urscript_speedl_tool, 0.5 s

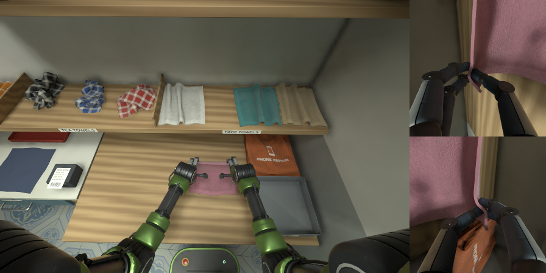R 137 899 461, -14 58 80, -10 -81 57, 0, tips 0 4 142, 12 10 149, -12 20 143. L -53 900 461, 15 59 79, -11 81 -58, 0, tips 0 -4 142, 12 -19 143, -12 -9 149. Base. Head 0 54. Camera 1013, 0 81 58, 100 0 0

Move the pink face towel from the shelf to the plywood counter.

speedl(in_tool([0.010, -0.051, -0.029, 0.02, -0.01, 0.01]), a=5) # right
rq_move(255) # right
set_thumb([0.000, 0.000, 0.000]) # right
set_index([0.000, 0.000, 0.000]) # right
set_middle([0.000, 0.000, 0.000]) # right
speedl(in_tool([0.013, 0.051, -0.028, 0.01, 0.00, 0.00]), a=5) # left
rq_move(255) # left
set_thumb([0.000, 0.000, 0.000]) # left
set_index([0.000, 0.000, 0.000]) # left
set_middle([0.000, 0.000, 0.000]) # left
set_base([0.000, 0.000, 0.000])
set_head([0.00, 0.00])
